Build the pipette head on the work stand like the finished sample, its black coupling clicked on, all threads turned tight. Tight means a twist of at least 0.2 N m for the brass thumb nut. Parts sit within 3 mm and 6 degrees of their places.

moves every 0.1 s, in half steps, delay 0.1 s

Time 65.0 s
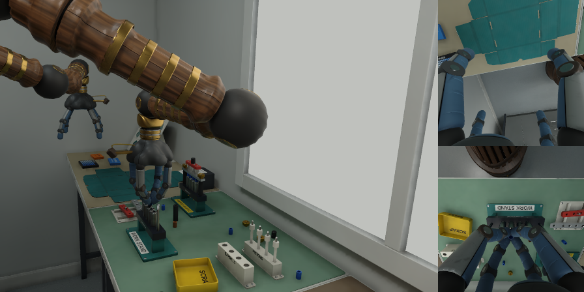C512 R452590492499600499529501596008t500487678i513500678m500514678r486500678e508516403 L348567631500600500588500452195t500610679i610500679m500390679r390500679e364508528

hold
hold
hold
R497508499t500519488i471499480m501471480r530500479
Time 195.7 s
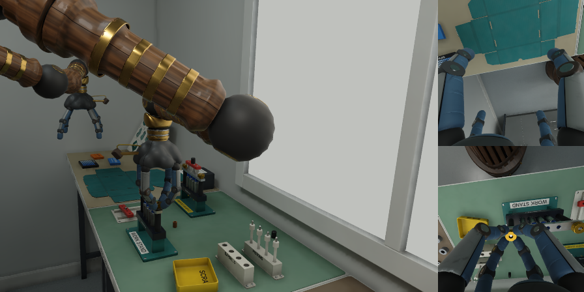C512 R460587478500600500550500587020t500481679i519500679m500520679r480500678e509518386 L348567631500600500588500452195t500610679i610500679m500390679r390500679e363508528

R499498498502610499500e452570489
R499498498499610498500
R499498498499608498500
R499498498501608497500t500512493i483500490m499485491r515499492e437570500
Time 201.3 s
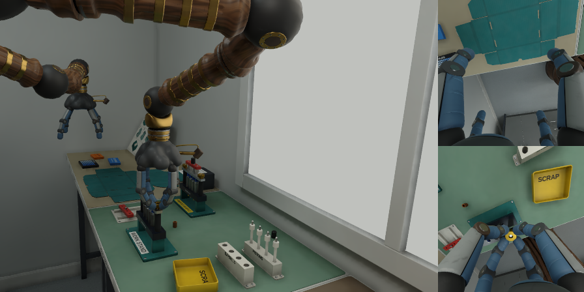C512 R460587478500600500427500431020t500480678i519500678m500519679r480500678e520471406 L348567631500600500588500452195t500610679i610500679m500390679r390500679e364508528

R498498501502600499500
R498498501502600499500
R497498499500598500500e493550483
R500498500500598500500
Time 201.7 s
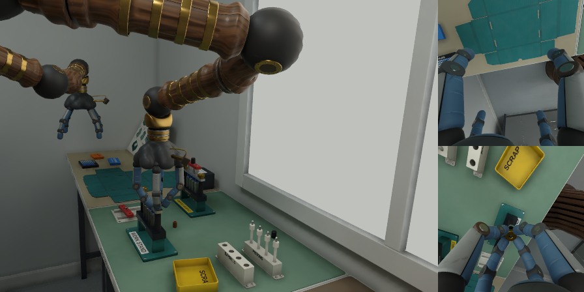C512 R460587478500600500400500500020t500481678i519500678m501520679r480501678e520482400 L348567631500600500588500452195t500610679i610500679m500390679r390500679e364508528

R498498501499600498500
R497498499499600498500
R500498500502600499500e486552482
R500498500502600499500
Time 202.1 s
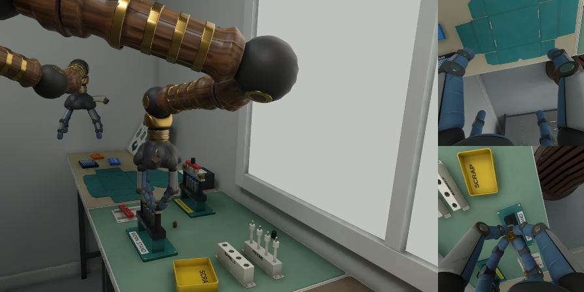C512 R460587478500600500428500569020t500480678i519500678m501520679r480501678e518494394 L348567631500600500588500452195t500610679i610500679m500390679r390500679e364508528

R499498498500602500500
R499498498500604500500
R500498500499604498500
R499498498499604498500i485502491m498481489r516498491e470564491
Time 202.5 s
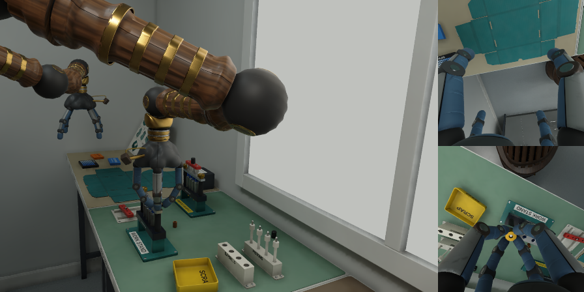C512 R460587478500600500498500600020t500480678i520500678m501520679r480501678e514507389 L348567631500600500588500452195t500610679i610500679m500390679r390500679e363508528

R499498498502604499500
R499498498502606499500
R499498498499608498500e458568493
R499498498499608498500
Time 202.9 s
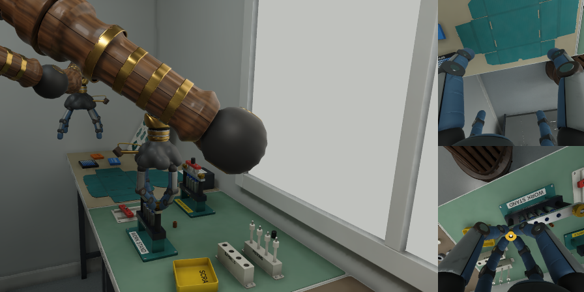C512 R460587478500600500571500570020t500480679i520500678m501519678r480500678e506523384 L348567631500600500588500452195t500610679i610500679m500390679r390500679e364508528

R497498499500610500500
R497498499502610499500t501512493i485502492m499482490e443570497
R497498499501608497500t501509495i489502494m499486493r512499494
R499498498499608498500t500503498i496500498m500495498r504500498
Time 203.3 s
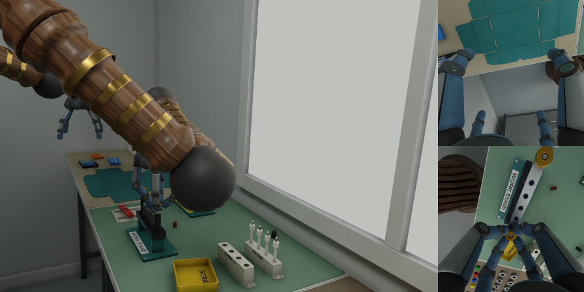C512 R460587478500600500599500484020t500480679i519500678m501519678r480500678e490542381 L348567631500600500588500452195t500610679i610500679m500390679r390500679e364508528

R497498499499602498500t500499500i501500500m500501500r499500500e433562510
R497498499499562498500t500499500i501500500m500502500
R497498499499520498500t500499500i502501500r499500500
Rt500498500i502501500m500502500r498500500
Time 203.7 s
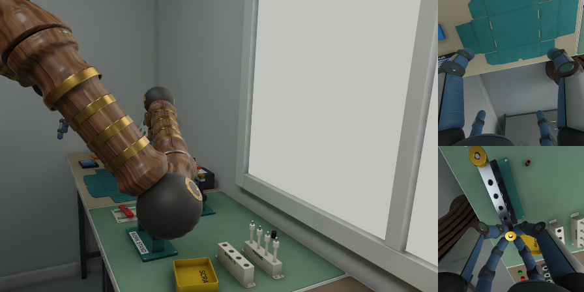C512 R460587478500600500580500439024t500478679i521499678m501521679r478500679e480551382 L348567631500600500588500452195t500610679i610500679m500390679r390500679e364507528

Rt500497499i503500499m500503499r497500499
Rt500498500i502500500
R497500497502492499500m500503500
R497500497500454500500i501500501m499502501r499500501
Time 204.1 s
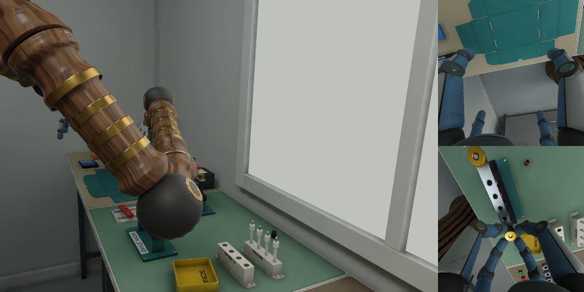C512 R461587478500600500580499440029t500475679i524500678m501524678r476500678e481551382 L348567631500600500588500452195t500610679i610500679m500390679r390500679e364507528

R497498499500412500500t500499500i501500501e566442503
R500498500500394500500
R499498498500390500500i501500500e572424507
R499498498501390502500
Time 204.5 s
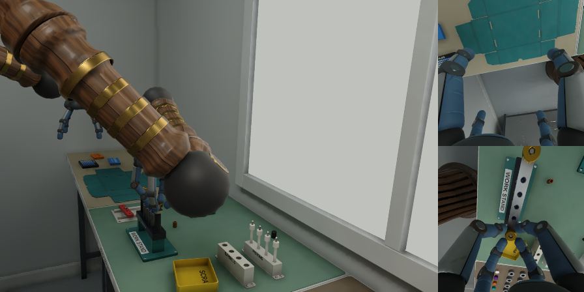C512 R460587478501600500600499501031t500474679i525500679m500525679r475500679e492541382 L348567631500600500588500452195t500610679i610500679m500390679r390500679e363508528

R499496498499390503500
R497496499498392501500e555422519
R497498499500392500500
R497498499501394502500
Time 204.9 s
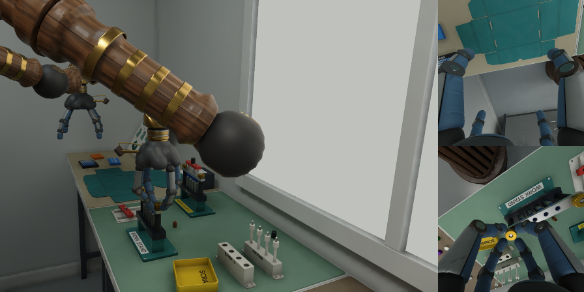C512 R461587478501600500558499582032t500474679i525500679m500525679r475500679e507520385 L348567631500600500588500452195t500610679i610500679m500390679r390500679e364507528

R497498499499396503500e536432524
R497498499498396501500
R497498499500396500500
R497498499500396500500e524436527
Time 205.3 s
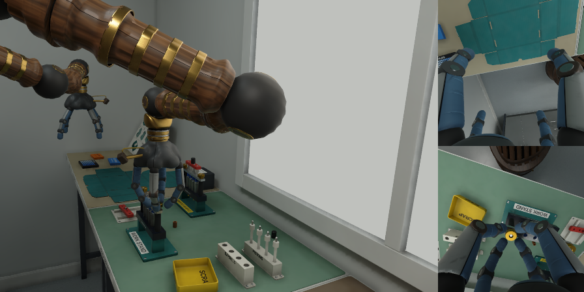C512 R461587478501600500492500600032t500474679i525500679m500525679r475500679e513509389 L348567631500600500588500452195t500610679i610500679m500390679r390500679e364508528

R497496499500396500500
R499496498500398500500
R497498497498400501500
R497498499498402501500e513442531
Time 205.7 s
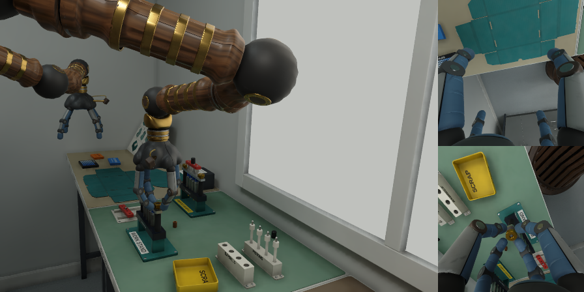C512 R460587478501600500423500564032t500474679i525500679m500525679r475500679e518495394 L348567631500600500588500452195t500610679i610500679m500390679r390500679e364508528

R497498499500402500500
R498498501500402500500
R497498499500402500500
R497498499500402500500e503446533
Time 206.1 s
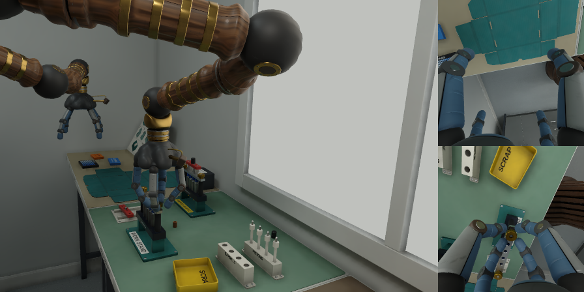C512 R460587478501600500400501494032t500474679i525500679m500525679r475500679e520483400 L348567631500600500588500452195t500610679i610500679m500390679r390500679e364508528

R497498497500400500500
R497496499500400500500
R497498499498402501500
R497498499498402501500
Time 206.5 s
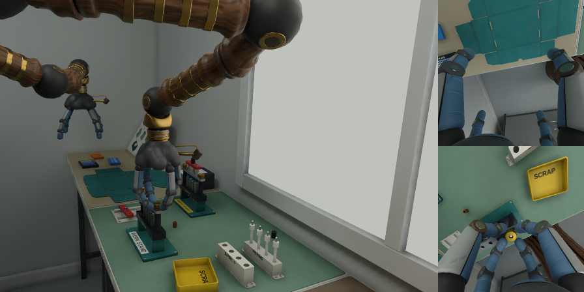C512 R460587478501600500432501427032t500474679i525500679m500525679r475500679e520471406 L348567631500600500588500452195t500610679i610500679m500390679r390500679e364507528

R497498499500402500500
R497498499500402500500e494452533
R499498498500402500500t500505500i495500500m500495500r505500500
R499498498500400500500
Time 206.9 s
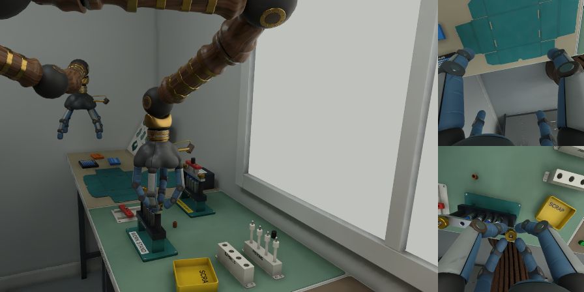C512 R460587478501600500500500400031t500474679i525500679m500525679r475500679e519461413 L348567631500600500588500452195t500610679i610500679m500390679r390500679e364507528

R497498499500416500500t500505500i495500500m500494500r506500500
R497498499500456500500t500505500i495500500m500494500r501500500
Rt500500499i495500500m500499500r500500499
Rt500503498i495500497m500493496r507500496
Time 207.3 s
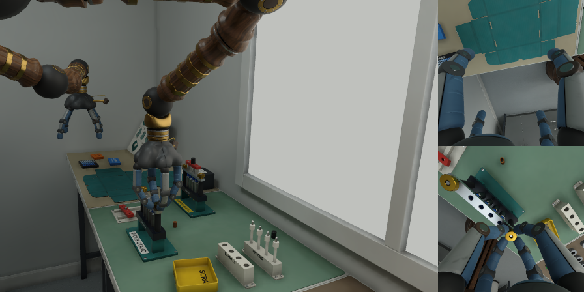C512 R460587478501600500547500412022t500480680i521500680m500521680r478500680e517454417 L348567631500600500588500452195t500610679i610500679m500390679r390500679e364507528

Rt500507496i490500494m501488493r514501494
R497498499500516500500t500510495i488500492m501486492r516501492
R497498499500554500500r514501493
R499498498500586500500m500487493r513500493e507538480
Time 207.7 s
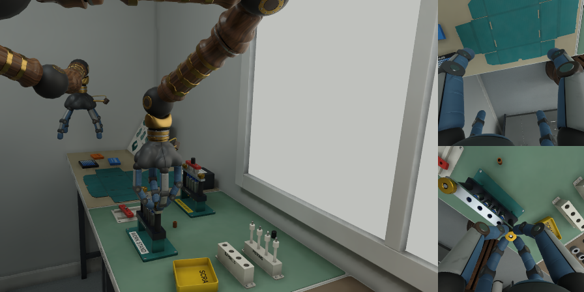C512 R460587478500600500530500405020t500480678i519499678m500520679r480500679e518457415 L348567631500600500588500452195t500610679i610500679m500390679r390500679e364507528

R499498498500598500500m499486493r514499493
R497498499502600499500t500510495i485501492m499483491r517499491
R497498499502600499500t500512494i483501491m499482490r518499490e505544476
R497498499500598500500
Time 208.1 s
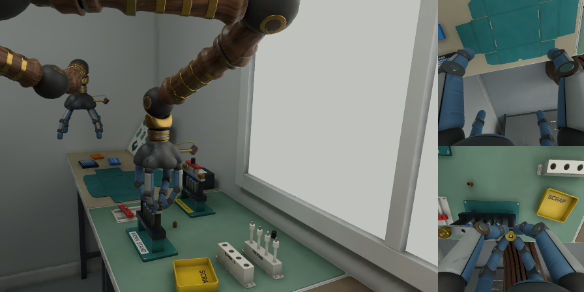C512 R460587478500600500465500406020t500480678i519499678m500520679r480500679e520464410 L348567631500600500588500452195t500610679i610500679m500390679r390500679e364508528

R497498499500598500500
R497496499499600498500
R497498499499600498500
R497498499500598500500e498546479
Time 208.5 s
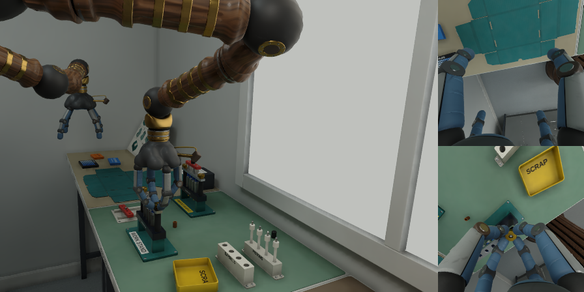C512 R460587478500600500406500465020t500481678i519500678m500520679r480500679e520477403 L348567631500600500588500452195t500610679i610500679m500390679r390500679e364508528

R497496499502598499500
R497498499502600499500
R497498499500600500500
R498498501500598500500e490552485
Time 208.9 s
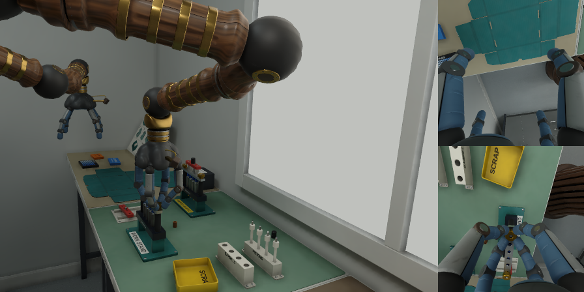C512 R460587478500600500405500531020t500481678i519500678m500520679r480500679e520486398 L348567631500600500588500452195t500610679i610500679m500390679r390500679e364508528

R500498500499598498500
R497498499499600498500
R497498499500604500500
R499498498502604499500e477562481
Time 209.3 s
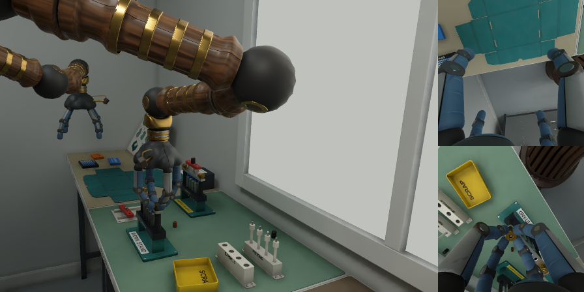C512 R460587478500600500452500588020t500481678i519500679m500520679r480500679e517498393 L348567631500600500588500452195t500610679i610500679m500390679r390500679e364508528

R499496498502604499500
R499498498500604500500
R498498501500604500500e469564489
R498498501499604498500
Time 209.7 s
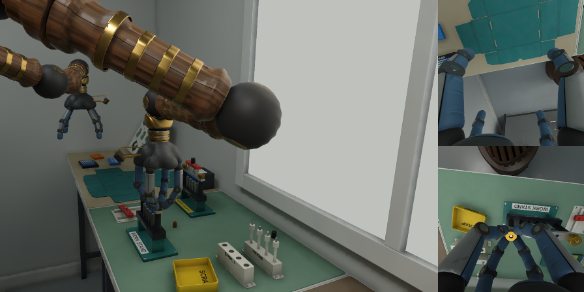C512 R460587478499600500530500595020t500481679i520500679m500520679r480500679e511513387 L348567631500600500588500452195t500610679i610500679m500390679r390500679e364508528

R499498498499606498500
R499498498501608497500e455572490
R497498499501610497500i482502490r517499492
R499498498502610499500e445570497
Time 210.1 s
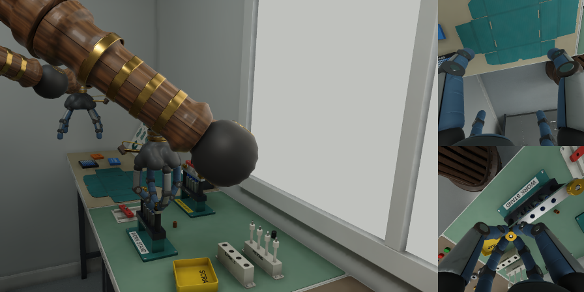C512 R460587478500600500590500543020t500480679i520499679m500519679r480500679e502528383 L348567631500600500588500452195t500610679i610500679m500390679r390500679e364508528

R499498498500608500500t500511494i483502491r516499492
R497498499499608498500t500506497i492501496m500492496r508500496
R497498499499608498500t500500499i500499500m501500500r500500499e429568507
R497498499501580497500t500499500i501500500m500501500r499500499
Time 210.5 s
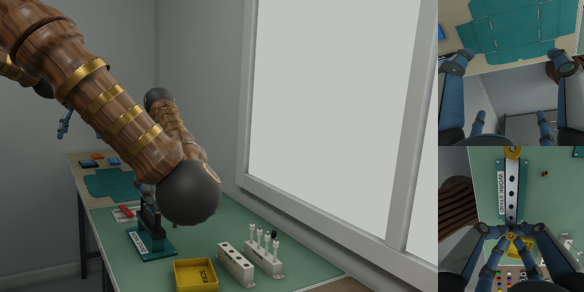C512 R460587478500600500593500462021t500480679i520500679m500520679r480500680e488545382 L348567631500600500588500452195t500610679i610500679m500390679r390500679e364508528

R497498499501536497500t500499500i502500500m500502500r499500500
Rt500498500i502501500r498500500
Rt500497500i503501500m500503500r497500500
Rt500496499i503500499r496500499
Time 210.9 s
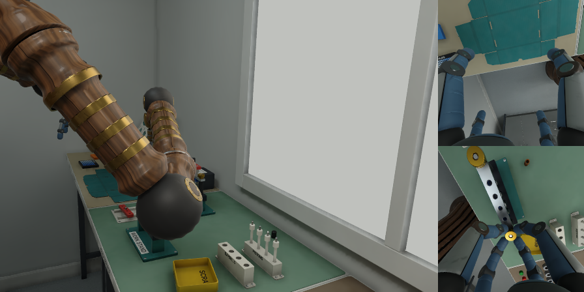C512 R460587478500600500579500439025t500477679i522500679m500522679r477500679e481551382 L348567631500600500588500452195t500610679i610500679m500390679r390500679e364507528

Rt500498500i503500500m500503500
R497498499500486500500r499500500
R497498499500444500500e545462503
R499500498500408500500
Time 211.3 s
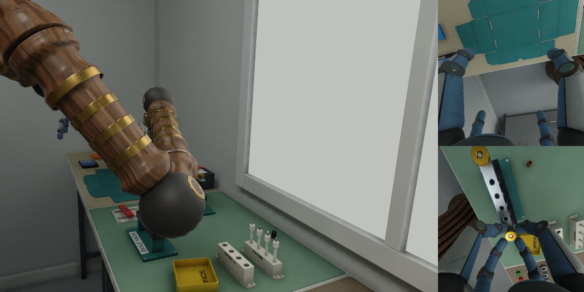C512 R460587478500600500585500448031t500475679i525500679m500525679r474500679e482550382 L348567631500600500588500452195t500610679i610500679m500390679r390500679e364507528

R501498497500394500500e574426507
R499498498500392500500
R497498499498392501500e564424513
R497498499499392503500
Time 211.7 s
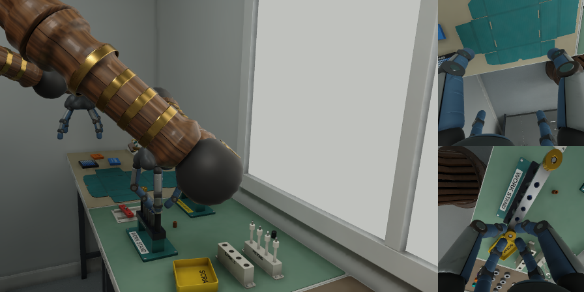C512 R461587478501600500597499525031t500475679i525500679m500525679r475500679e496536382 L348567631500600500588500452195t500610679i610500679m500390679r390500679e363508528

R499496498499392503500e552424518
R497498497500394500500
R497498499500396500500
R497496499499398503500e535430522
